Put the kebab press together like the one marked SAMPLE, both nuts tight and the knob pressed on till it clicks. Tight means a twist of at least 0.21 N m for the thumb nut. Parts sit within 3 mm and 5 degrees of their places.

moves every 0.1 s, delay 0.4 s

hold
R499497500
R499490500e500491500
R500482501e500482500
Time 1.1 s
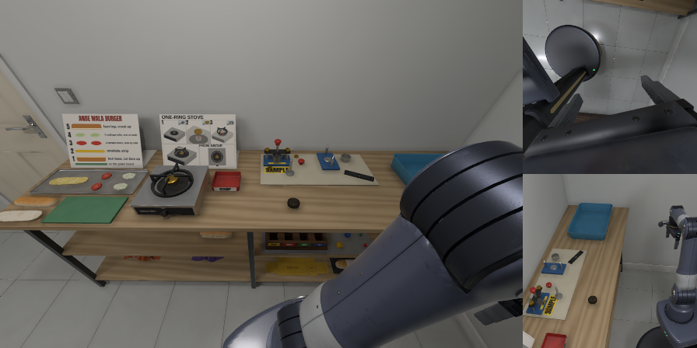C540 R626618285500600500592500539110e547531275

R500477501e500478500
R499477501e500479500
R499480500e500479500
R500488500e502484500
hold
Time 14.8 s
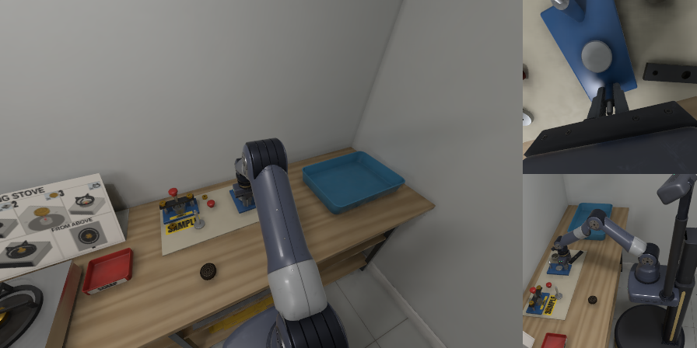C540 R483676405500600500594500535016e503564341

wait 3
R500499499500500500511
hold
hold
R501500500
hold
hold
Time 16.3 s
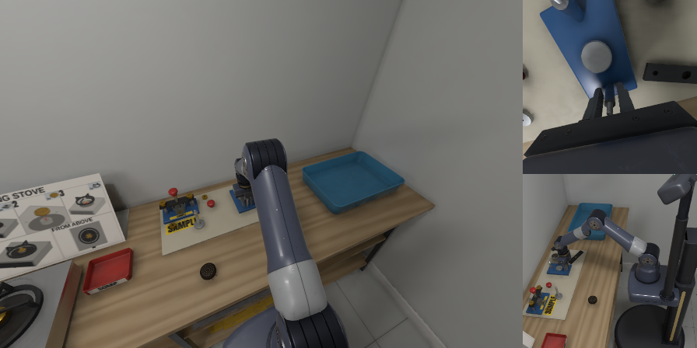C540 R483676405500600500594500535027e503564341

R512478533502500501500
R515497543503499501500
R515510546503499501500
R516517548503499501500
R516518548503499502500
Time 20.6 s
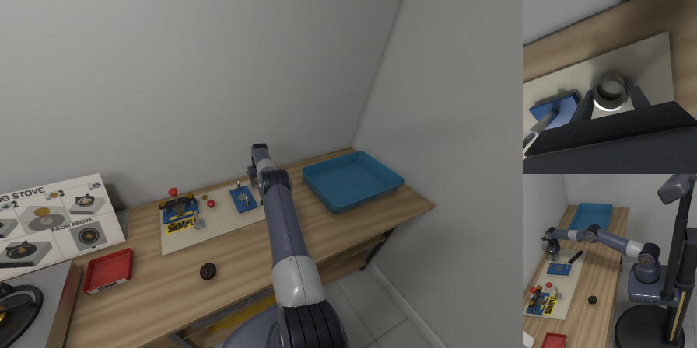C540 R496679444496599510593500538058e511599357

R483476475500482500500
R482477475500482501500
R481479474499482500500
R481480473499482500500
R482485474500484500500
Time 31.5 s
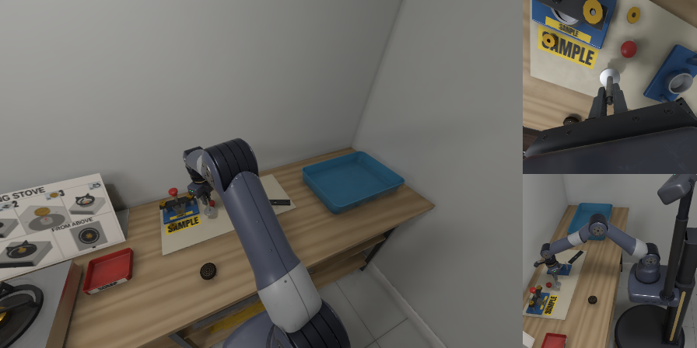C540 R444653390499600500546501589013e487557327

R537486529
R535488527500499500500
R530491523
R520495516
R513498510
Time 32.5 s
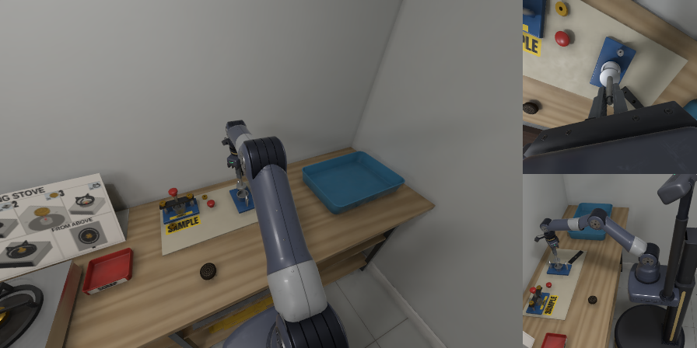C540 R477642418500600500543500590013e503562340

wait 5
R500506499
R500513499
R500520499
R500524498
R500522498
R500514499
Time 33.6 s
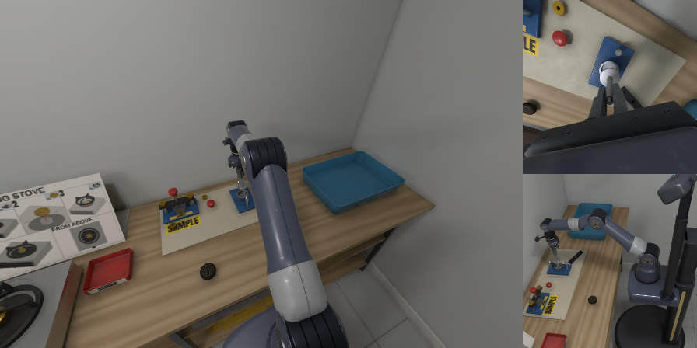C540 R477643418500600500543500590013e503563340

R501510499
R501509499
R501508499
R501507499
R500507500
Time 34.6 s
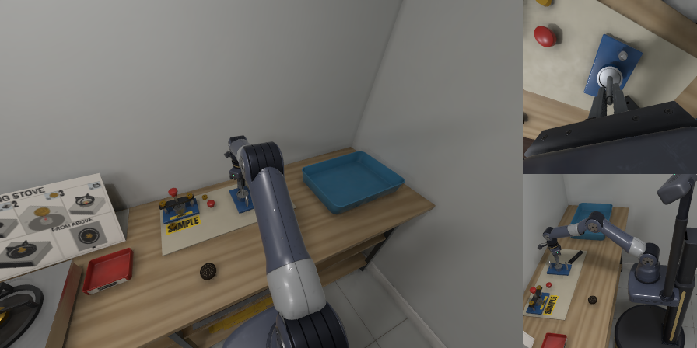C540 R477659418500600500543500590013e501568343

R501501499500500500511
hold
hold
hold
hold
hold
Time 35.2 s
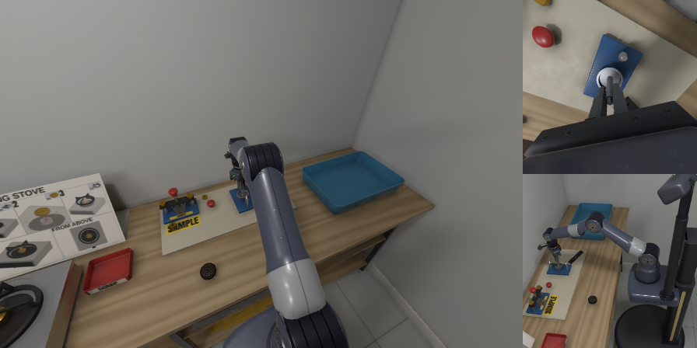C540 R477660418500600500543500590014e501568343

R500490499500499500532
R502481499
R509474498500496500500
R518474497500492500500
R530490495500489500500
R540510494500488500500
R544522493500488500500
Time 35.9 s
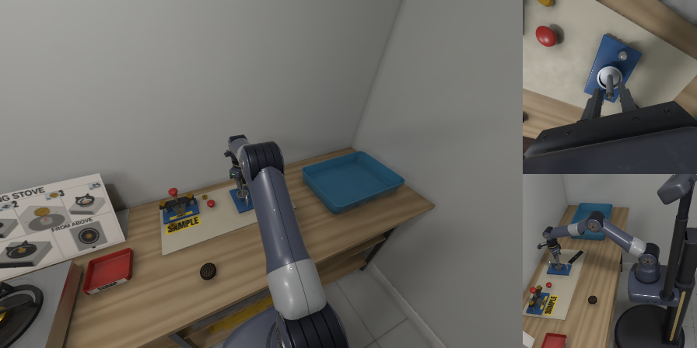C540 R477657418500600500542500591036e502567342

R544525492500489500500
R543525492500489500500
R541524493500489500500
R536522494500490500500
R532521494500491499500
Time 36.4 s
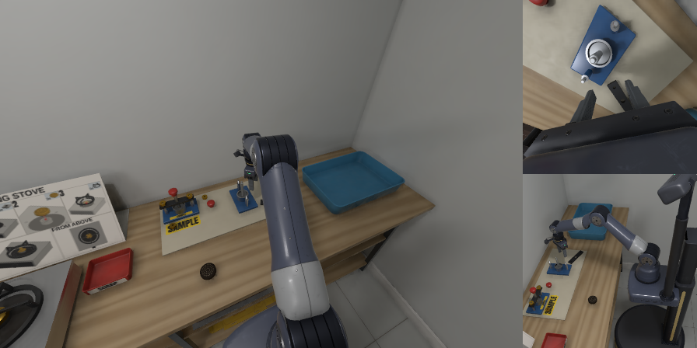C540 R494656416500600500524500597056e510561341

R522517496500493499500
R512511497500496500500
R505505498500498500500
hold
hold
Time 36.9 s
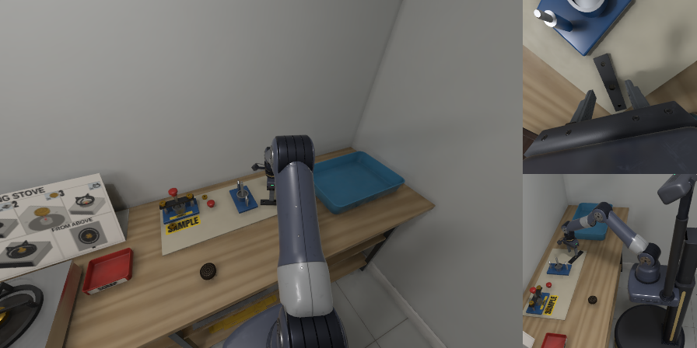C540 R514669413500600500504500600056e520562343

hold
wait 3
R500506500500500500487
R500513501
R500518501
R501518501501501500500
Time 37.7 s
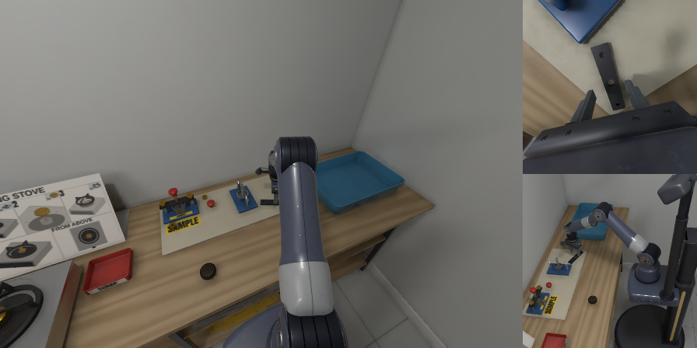C540 R518672412500600500500500600056e521564344

R501514499
R500508499
hold
hold
hold
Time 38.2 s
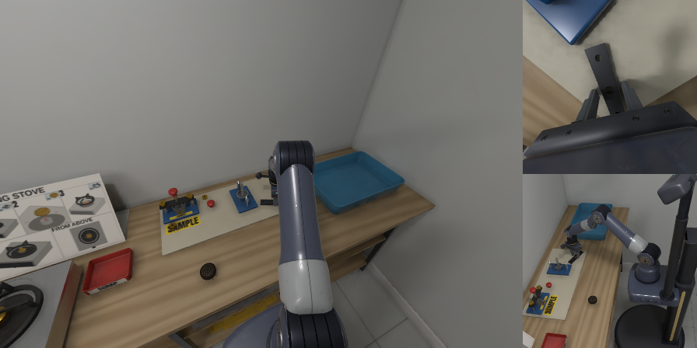C540 R518680413500600500501500600043e521568347

R501499499
R501499499500500500478
hold
hold
hold
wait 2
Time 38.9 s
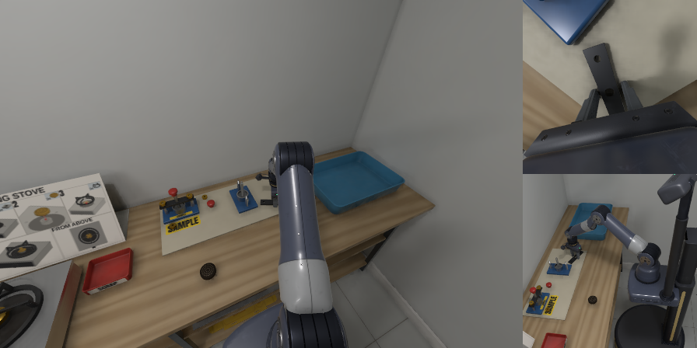C540 R518682413500600500501500600043e521569347

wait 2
R500491499
R499482499500502500500
R496474499500508500500
R493471500500514500500
R490469501500517500500
R486470501500518500500
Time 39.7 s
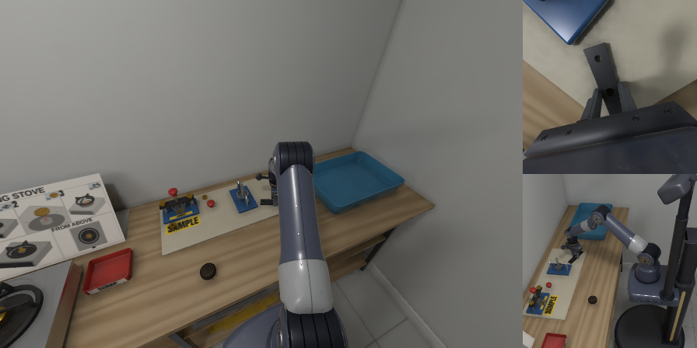C540 R518681413500600500501500600031e521568347

R483472501500518500500
R480473502500518500500
R477475503500518500500
R476477503500518500500
R474480503500519500500
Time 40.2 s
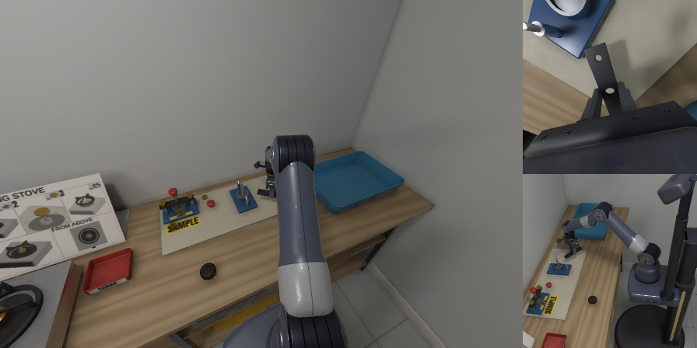C540 R513666413500600500526500597031e519561342

R473482502500519501500
R471483503500518501500
R471483503500518500500
R470485503500518500500
R470489503501518500500
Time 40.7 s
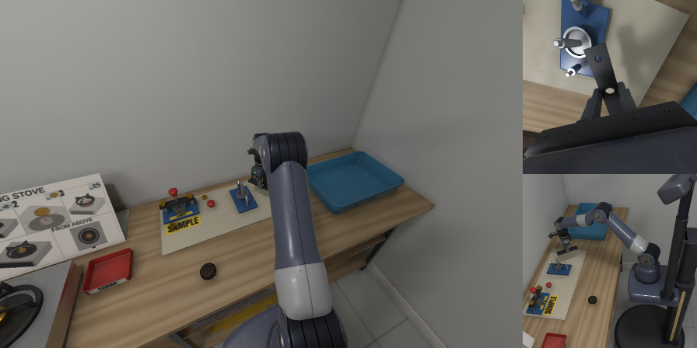C540 R500653415500600500557500582031e513558339

R472495503500517500500
R477502502500515500500
R486507501500511501500
R495508500501507501500
R500505500
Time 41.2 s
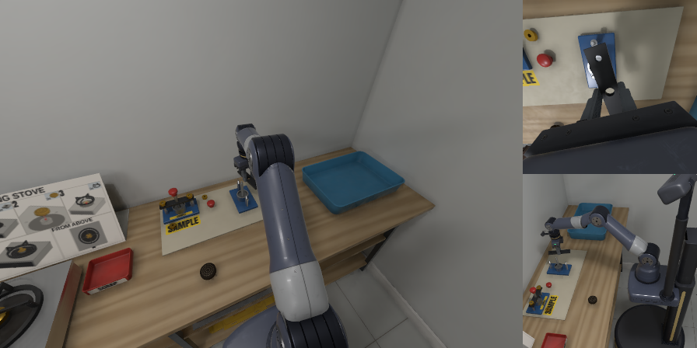C540 R484645417500600500582500557031e506560339

R500501499500501500500
hold
hold
hold
hold
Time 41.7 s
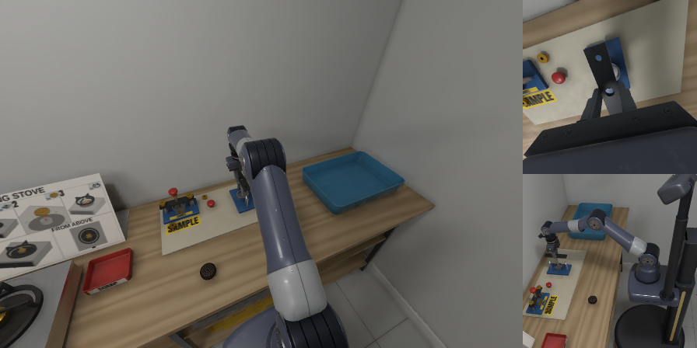C540 R477648418500600500591500542031e502564341

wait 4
R501500500
R501503500
R500505499
R500505499
R500504499
R501504500
R501504500
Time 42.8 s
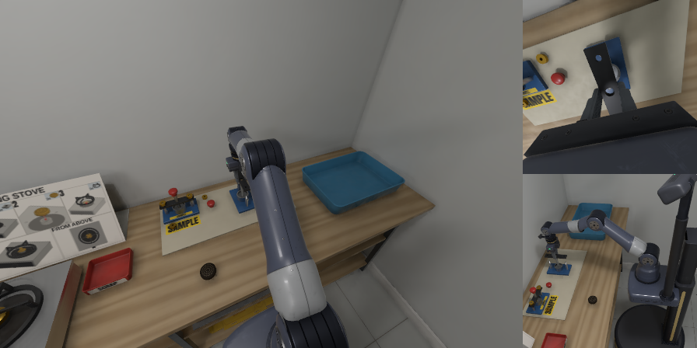C540 R477649418500600500591500542031e502564341

R501505499
R501505499
R500505499
R500505499
R501504499
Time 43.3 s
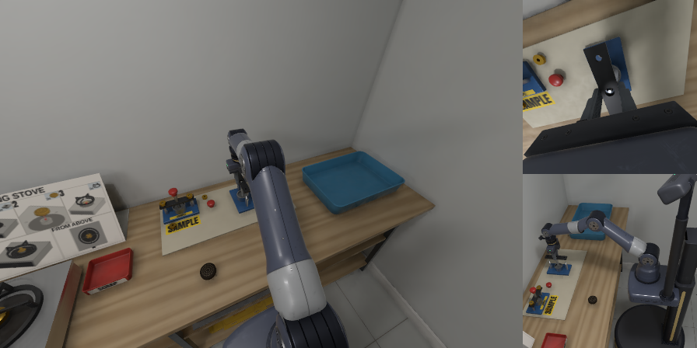C540 R477652418500600500591500542031e502565342

R501504499
R501505499
R501505499
R501504499
R501504499
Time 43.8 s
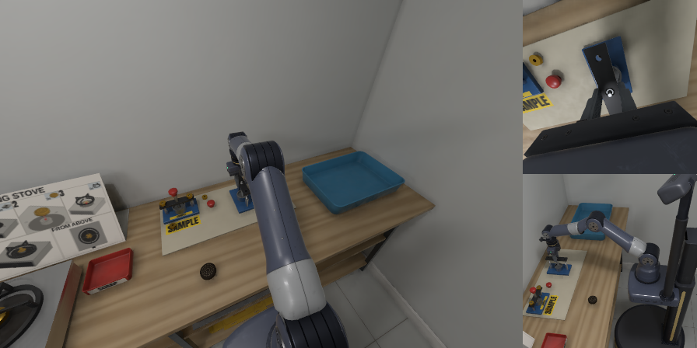C540 R477655418500600500591500542031e502566342

R500505499
R500505499
R501505499
R501505499
R501504500
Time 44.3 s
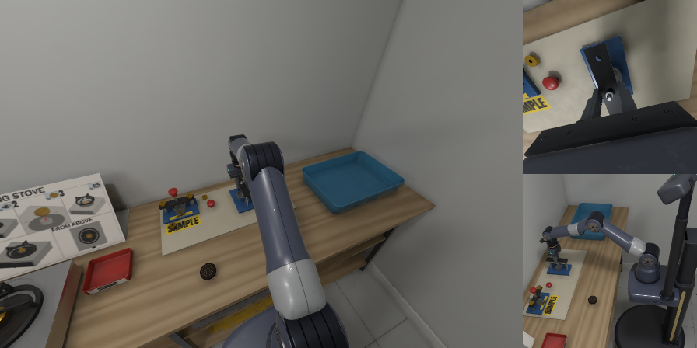C540 R477658418500600500591500542031e502567343

R500504500
R500504499
R501505499
R501505499
R501504499
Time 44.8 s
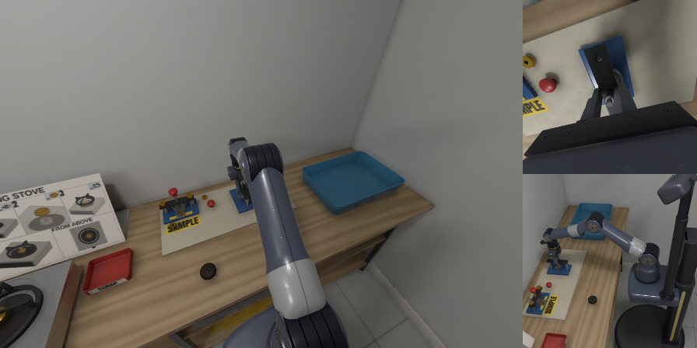C540 R477661418500600500591500542031e501569344

R500504499
R500504499
R500505499
R501504499
R501499499
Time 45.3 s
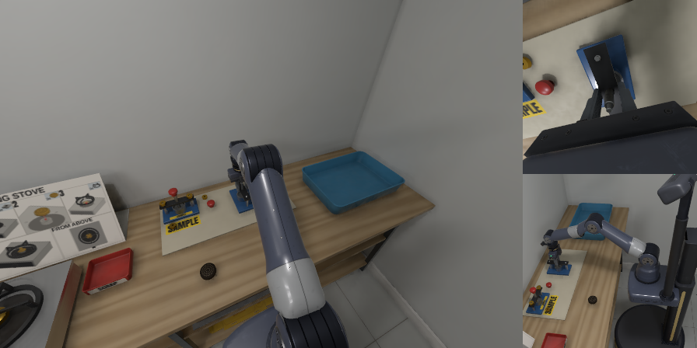C540 R477664418500600500591500542031e501570344

hold
hold
hold
hold
hold
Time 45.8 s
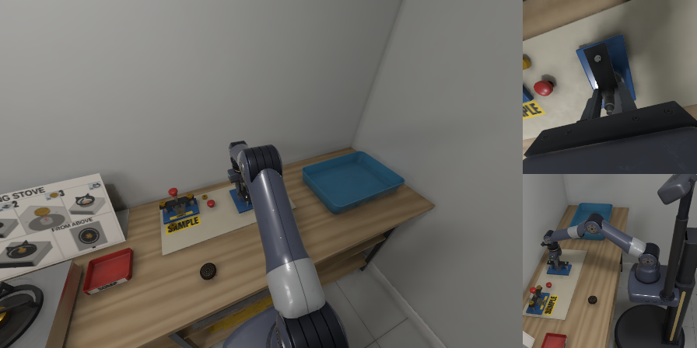C540 R477665418500600500591500542031e501571345

R501499500500500500511
hold
hold
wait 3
R500490499500500500510
R499479499501501500500
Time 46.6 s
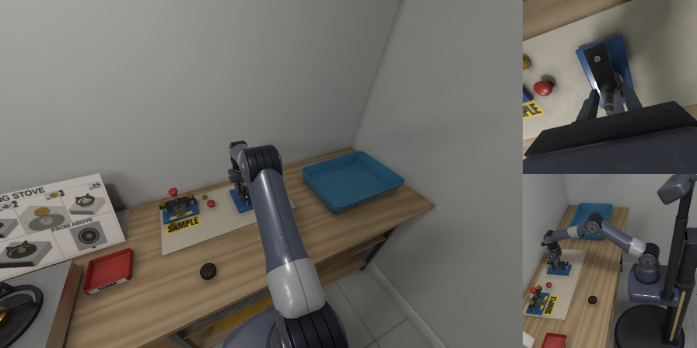C540 R477665418500600500591500542042e501571345

R496466500502504501500
R490459500503507501500
R475465501503509501500
R461480502503510501500
R453499503504510501500
R451514502504510501500
R452523502504510501500
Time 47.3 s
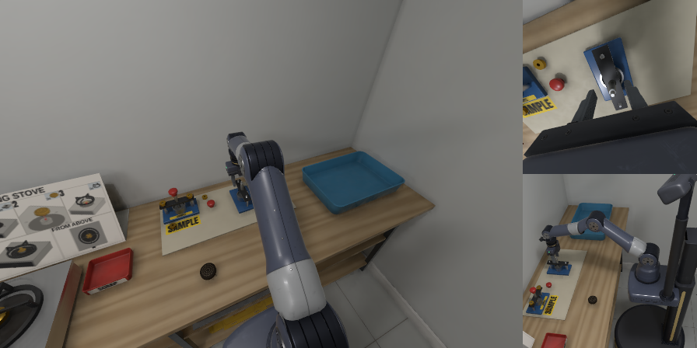C540 R475652418499600503593500536052e501565341

R454524502505510501500
R454527502505510501500
R457529502504509501500
R463531502504509501500
R472530502504508501500
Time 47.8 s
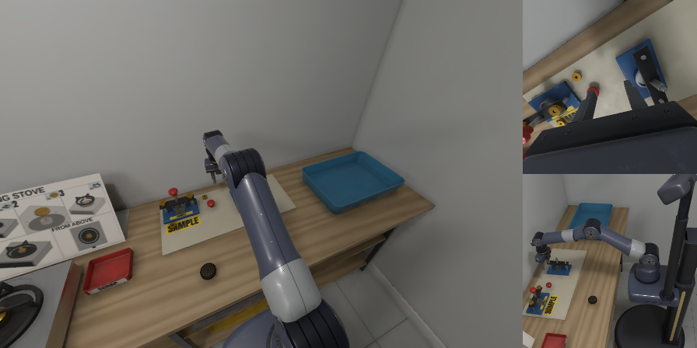C540 R451653420499600509598500518052e489573341

R484524501503506500500
R494518500502504500500
R499508500
R501502500
hold
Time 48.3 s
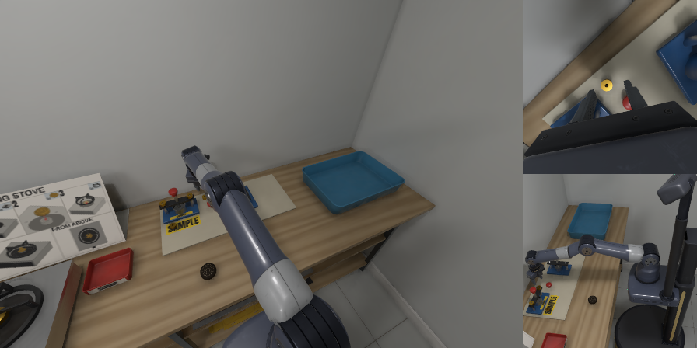C540 R429669421500599517600500501052e476593342

hold
hold
hold
hold
R502504498500500500487
R503510497499500501500
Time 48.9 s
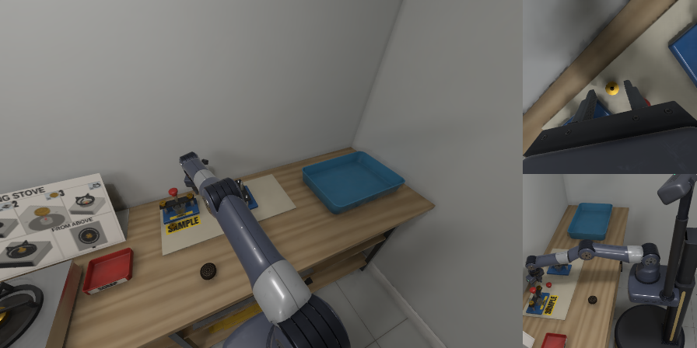C540 R427674421501598518600500497052e474598342

R503514497
R502514499499500500500
R501510499
R501506499
hold
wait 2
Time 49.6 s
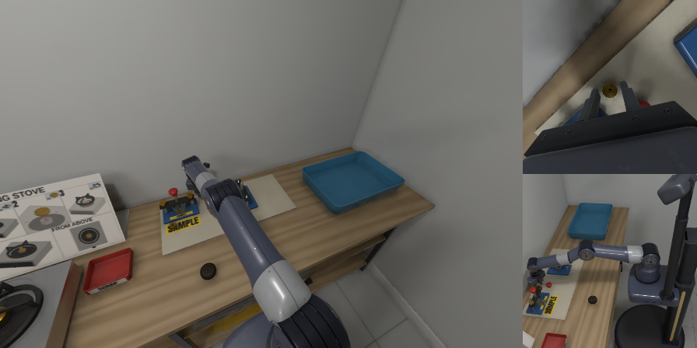C540 R428679420500599517600500497039e474600343

R501499500500500500478
hold
R501499499
hold
hold
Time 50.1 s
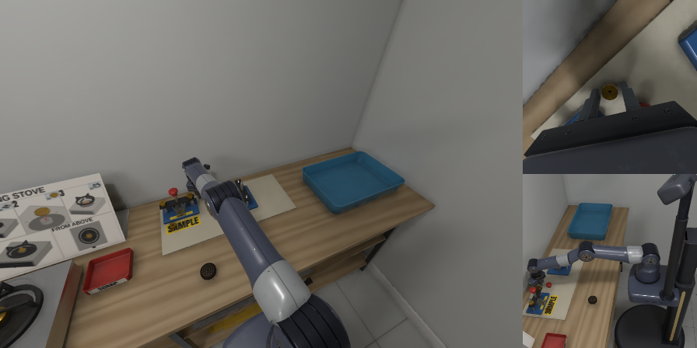C540 R428681420500599517600500497039e474601343

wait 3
R503491500500499500500
R506483501500496500500
R509481501500491501500
R510485501500486500500
R512486502499482500500
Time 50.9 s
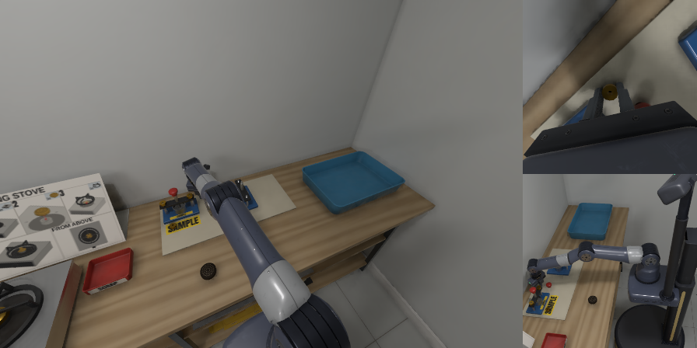C540 R428681420501599517600500497027e474601343

R513487503499481500500
R514487503500481500500
R514488502500481500500
R515487503500481500500
R515488503500482500500
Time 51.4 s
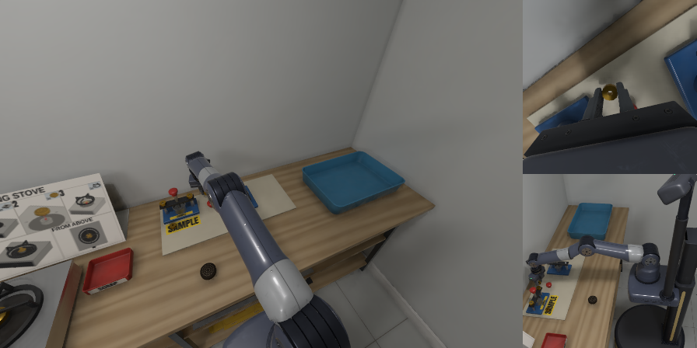C540 R432673421497599516598500517027e478592343

R516489503500481500500
R516489503500481500500
R515490503500481500500
R515490503500481500500
R516490503500481500500
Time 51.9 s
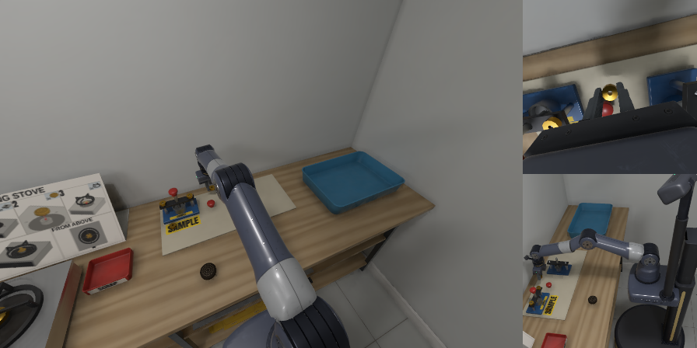C540 R439667423492599514586500551027e484585344

R517490503500481500500
R516490503500481500500
R516490503500480500500
R516490503500480500500
R516491503500481500500
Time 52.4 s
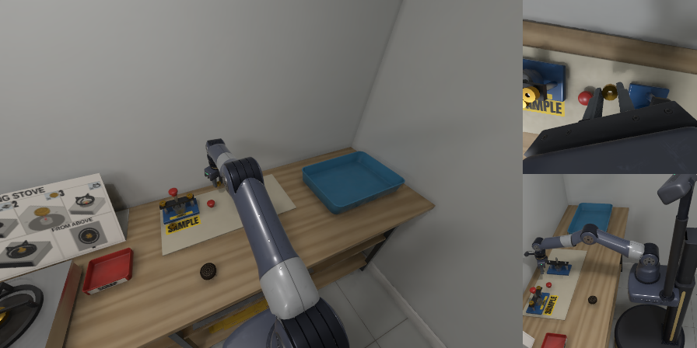C540 R447662426487599511562500578027e490581345

R516491503500482500500
R516491502499482500500
R517490502499481500500
R517491502500481500500
R517491503500481500500
